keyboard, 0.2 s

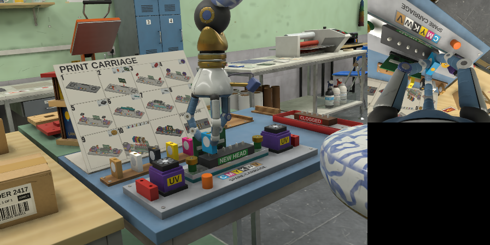R 43 223 746, -7 100 -5, -82 -8 -56, 21, tips 0 -4 144, 23 13 146, -23 12 145. Base. Camera 304, -2 24 97, 100 8 0

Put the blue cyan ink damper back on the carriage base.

> f5 x15
